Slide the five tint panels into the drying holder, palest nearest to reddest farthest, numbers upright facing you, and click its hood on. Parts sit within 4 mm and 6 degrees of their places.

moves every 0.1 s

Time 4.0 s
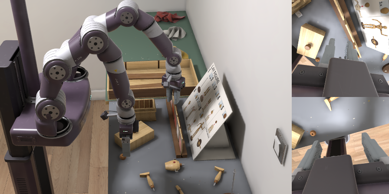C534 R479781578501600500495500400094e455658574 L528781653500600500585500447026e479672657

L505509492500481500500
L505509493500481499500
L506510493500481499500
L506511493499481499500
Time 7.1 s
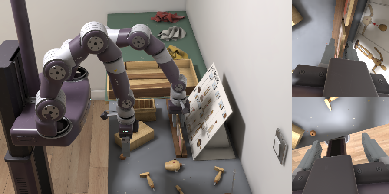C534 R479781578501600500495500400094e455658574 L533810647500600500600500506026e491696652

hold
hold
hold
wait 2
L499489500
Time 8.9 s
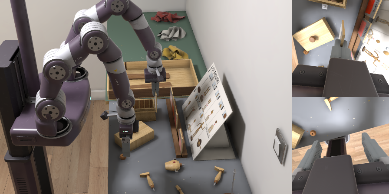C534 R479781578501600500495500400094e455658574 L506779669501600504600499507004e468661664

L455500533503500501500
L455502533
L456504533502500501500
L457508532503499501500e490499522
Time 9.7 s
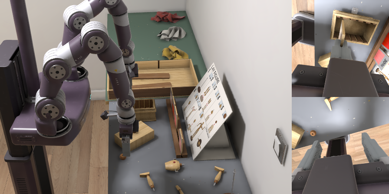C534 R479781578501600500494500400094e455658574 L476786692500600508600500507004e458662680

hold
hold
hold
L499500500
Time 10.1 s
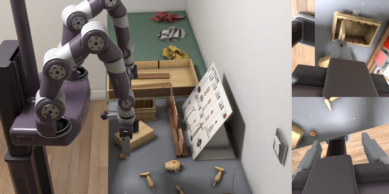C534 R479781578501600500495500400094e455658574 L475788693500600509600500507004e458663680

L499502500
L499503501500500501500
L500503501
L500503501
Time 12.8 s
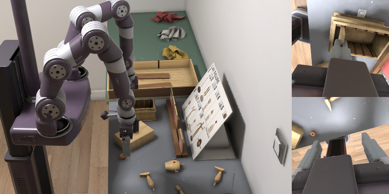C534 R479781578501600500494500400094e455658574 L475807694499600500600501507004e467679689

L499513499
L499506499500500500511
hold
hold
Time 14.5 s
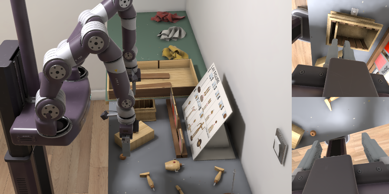C534 R479781578501600500495500400094e455658574 L479796696499600501600501507015e470668690

L516493506
L519494506
L520493507
L520493507
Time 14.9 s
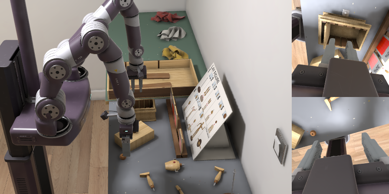C534 R479781578501600500495500400094e455658574 L485794698499600501600501507026e471667690

L530494511
L544496516
L552498519
L554500520
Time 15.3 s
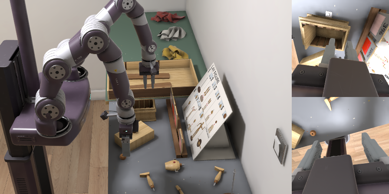C534 R479781578501600500495500400094e455658574 L503792704498600500600502506026e475672690

L554502520
L552504520
L543509516
L530513511501500498500
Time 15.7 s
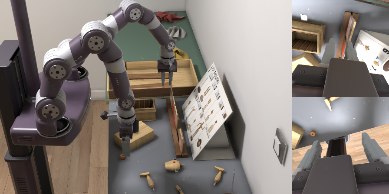C534 R479781578501600500495500400094e455658574 L523794712498600500600502506026e482685692

L515510506
L504504502
hold
hold
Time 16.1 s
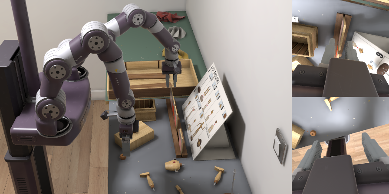C534 R479781578501600500495500400094e455658574 L529798714499600500600501506026e484690693

hold
hold
hold
L500498500
hold
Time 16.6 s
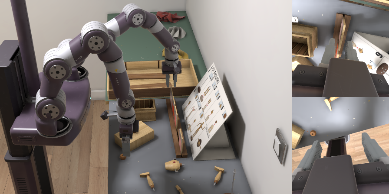C534 R479781578501600500495500400094e455658574 L529797714500600500600500506026e484690693

hold
L500505499
L501512499
L501519500
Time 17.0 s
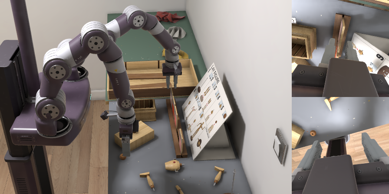C534 R479781578501600500495500400094e455658574 L529800714500600500600500506026e485692693

L500523500
L500521500
L499516499
L499509499
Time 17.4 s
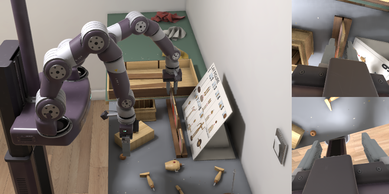C534 R479781578501600500495500400094e455658574 L530809714499600500600501506026e487699694

L499503499
L499500499
hold
L499499499500500500474
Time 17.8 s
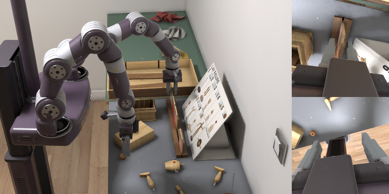C534 R479781578501600500495500400094e455658574 L530810714500600500600500506026e487700694

hold
hold
hold
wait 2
L499488499
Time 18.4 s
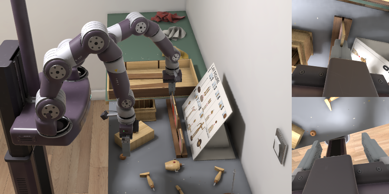C534 R479781578501600500495500400094e455658574 L530810714500600500600500506004e487700694

L499476499
L498464499
L494457497
L486452494500500500500
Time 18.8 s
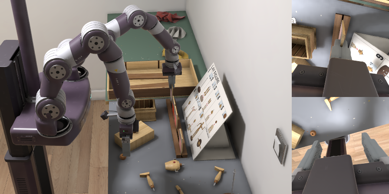C534 R479781578501600500495500400094e455658574 L529797714500600500600500506004e484689693

L477453490501500500500
L466461486501500501500
L457471482502500501500
L451482479502500501500
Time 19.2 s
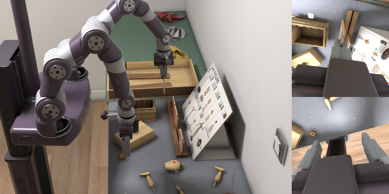C534 R479781578501600500495500400094e455658574 L517781709501600503600499506004e474670688

L448491478502500502500
L447498477502500502500
L447503477502500501500
L449509478502500501500
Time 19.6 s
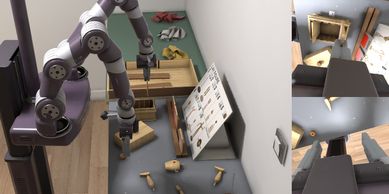C534 R479781578501600500495500400094e455658574 L495780700500600507600499506004e466660683

L453515480502499501500
L468521486
L484523491
L494515496e503513501
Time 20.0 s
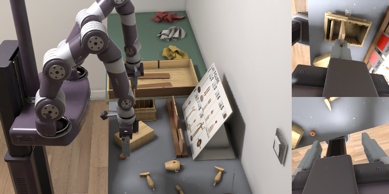C534 R479781578501600500495500400094e455658574 L482788695499600509600500507004e467662683

Re497501499 Le497506499
L498499499
hold
hold
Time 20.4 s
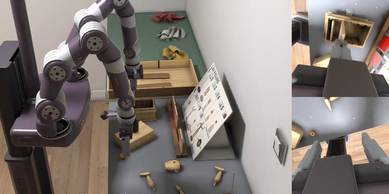C534 R479781578501600500495500400094e454658574 L482789694499600509600500507004e466663683

hold
L499501499
L499503498501500501500
L499503497
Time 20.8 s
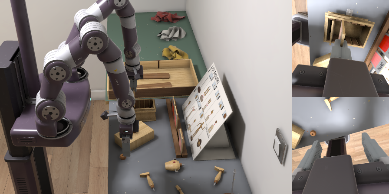C534 R479781578501600500495500400094e455658574 L482790694498600509600501507004e467664682

L499503497
L499503497
L499504497
L499504497
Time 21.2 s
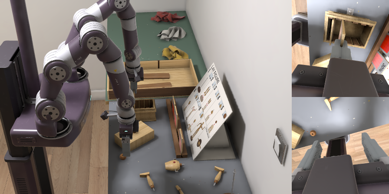C534 R479781578501600500495500400094e455658574 L482792693498599510600501507004e467666681

L499504498
L499503498
L499503499
hold
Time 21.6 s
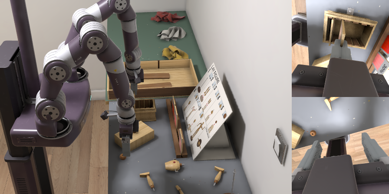C534 R479781578501600500495500400094e455658574 L482794693498599510600501507004e468668681

L498501499
hold
hold
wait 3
L498500498
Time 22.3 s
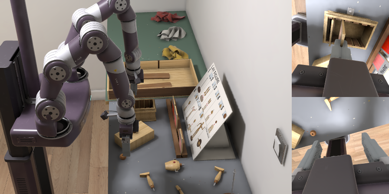C534 R479781578501600500495500400094e455658574 L482794693498599510600501507004e468668681

hold
hold
L498507500497500500500
L498516502494500500500
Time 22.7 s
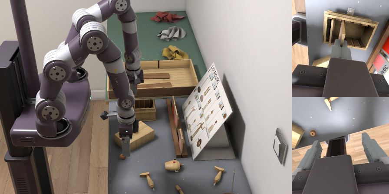C534 R479781578501600500495500400094e455658574 L482796693498600508600501507004e468669682

L498524503493500499500
L498528503494500499500
L498526501
L498521500499500500500
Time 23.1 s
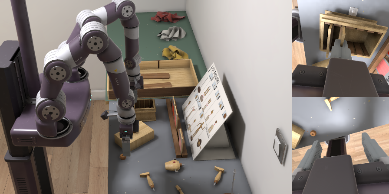C534 R479781578501600500494500400094e455658574 L481806695499600501600501507004e472679689

L498513499
L499506499500500500511
hold
hold
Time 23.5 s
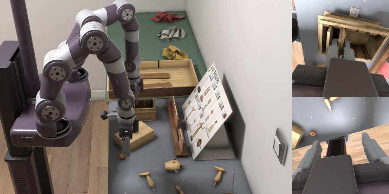C534 R479781578501600500495500400094e455658574 L481810694499600501600501507015e473683690

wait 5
L499499500
hold
hold
hold
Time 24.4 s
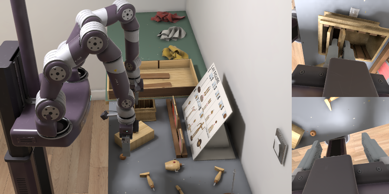C534 R479781578501600500495500400094e455658574 L481810695499600501600501507015e473683690

L500488499
L500478499
L500476497
L501479495
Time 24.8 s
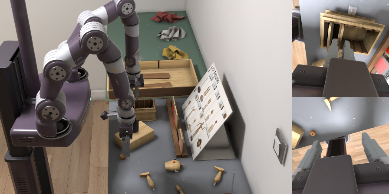C534 R479781578501600500495500400094e455658574 L482802694499600501600501507015e473676689

L503480494
L504480493500500500511
Re502500500 L512482482e501485481
L523483468
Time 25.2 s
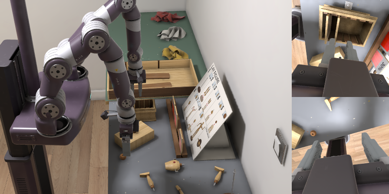C534 R479781578501600500494500400094e456658574 L486796690499600502600501507026e474669686

L530486454
L533489450
L532497454
L533498455
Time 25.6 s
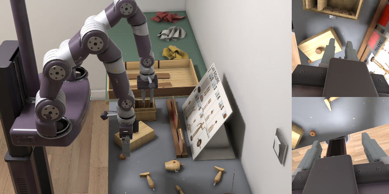C534 R479781577501600500495500400094e455658574 L500792670499600502600501507026e477667669

L533499456
L533499455
L533499455499501499500
L533499455
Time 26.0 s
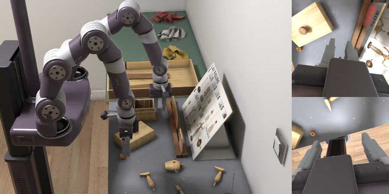C534 R479781578501600500495500400094e455658574 L514792651499600501600501506026e481672656

L533500455499500499500
L534500455
L534503456
L533505457499500499500
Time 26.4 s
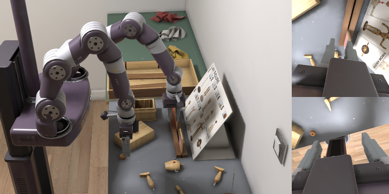C534 R479781578501600500495500400094e455658574 L527793635498600501600501506026e484680645

L526510466
L518513477
L509510489
hold
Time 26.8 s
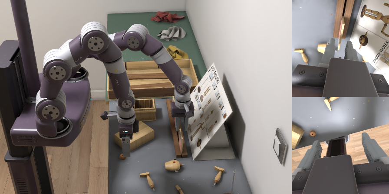C534 R479781577501600500495500400094e455658574 L535797624499600500600501506026e488690639

hold
L499499501
hold
L500504500500500499500
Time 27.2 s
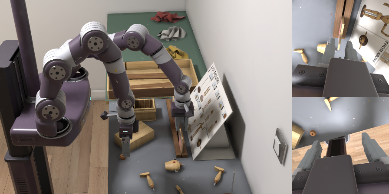C534 R479781578501600500495500400094e455658574 L535797624499600500600501506026e488690639

L500511501500499499500
L499518502
L499522502
L499521501499500499500
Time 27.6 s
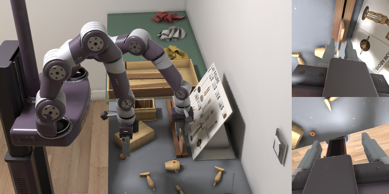C534 R479781578501600500495500400094e455658574 L535806624500600500600500507026e489695639

L499517501
L499511501500500499500
L499505500
hold
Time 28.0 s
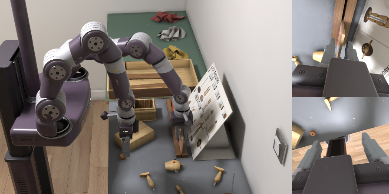C534 R479781578501600500495500400094e455658574 L535810624501600500600499507026e491699638

hold
L499499500500500500474
hold
hold
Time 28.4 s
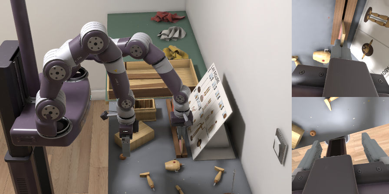C534 R479781578501600500495500400094e455658574 L535810624500600500600500507004e491699638

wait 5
L500499501
hold
hold
hold
L499489501
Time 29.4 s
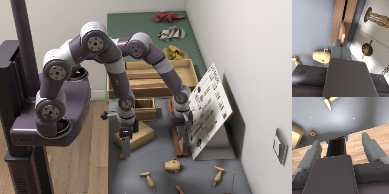C534 R479781578501600500495500400094e455658574 L535810625500600500600500507004e491699638

L499478501
L498466501
L496459503
L492454510
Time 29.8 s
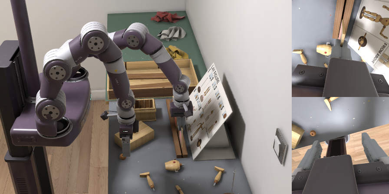C534 R479781577501600500495500400094e455658574 L534795625501600500600499507004e487689640

L486454518
L480461529501500501500
L474470537502500501500
L471481542503500501500
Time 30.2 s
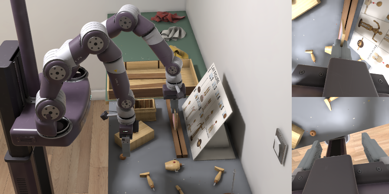C534 R479781577501600500495500400094e455658574 L528782636501600501600499506004e480672647

L469489544
L468496545502500501500
L468498546502500501500
L468500546503500501500
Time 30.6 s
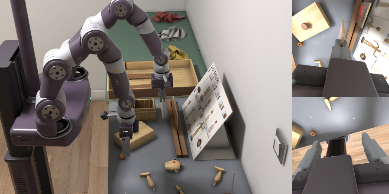C534 R479781578501600500495500400094e455658574 L515779654501600503600499506004e474664656

L468500546
L468500546502500501500
L468500546503500501500
L468501545
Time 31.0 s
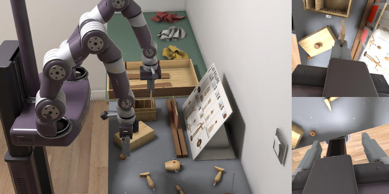C534 R479781578501600500495500400094e455658574 L501779676501600506600499506004e469659667

L468504545503499501500
L470510544
L472516539502500501500
L481520526
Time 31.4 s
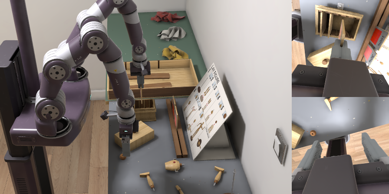C534 R479781578501600500495500400094e455658574 L491784692500600507600499507004e467660679

L490521512
L497513504
hold
hold
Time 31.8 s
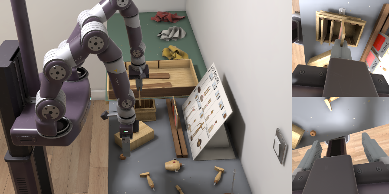C534 R479781578501600500494500400094e455658574 L488790695500600508600500507004e469665683

hold
hold
hold
L499500499
hold
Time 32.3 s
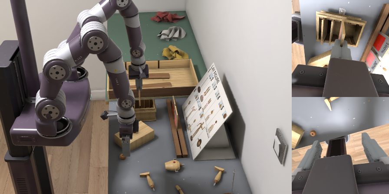C534 R479781578501600500495500400094e455658574 L488790695499600508600500507004e469665683

hold
L499499499
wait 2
L499500498
L499501497501500500500
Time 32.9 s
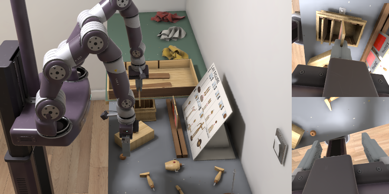C534 R479781578501600500495500400094e455658574 L488790695499600508600500507004e470665683

L499501496
L498502496500500501500
L499503497
L499504497
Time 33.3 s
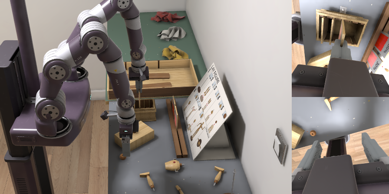C534 R479781578501600500495500400094e455658574 L488791693498600509600501506004e471666682

L499503497
L499503497
L499504498
L499504499
